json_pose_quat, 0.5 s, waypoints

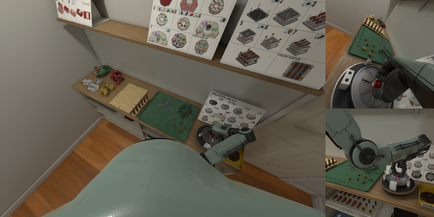R 374 -437 970, 0 -1 -100, 86 51 0, 31, tips 20 31 149, 31 81 150, 8 82 150, -13 48 80. Base. Camera 101 -8 1807, 56 -5 -83, -10 -100 0
{"arm": {"position": [0.374, -0.437, 0.970], "rotation": [0.004, 0.493, 0.870, -0.003], "gripper": 0.031, "thumb": [0.020, 0.031, 0.149], "index": [0.031, 0.081, 0.150], "middle": [0.008, 0.082, 0.150], "ring": [-0.013, 0.048, 0.080]}, "base": [0.000, 0.000, 0.000]}

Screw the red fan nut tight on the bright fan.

{"arm": {"rotation": [-0.001, 0.442, 0.897, 0.000], "gripper": 0.032, "thumb": [0.020, 0.031, 0.148]}}
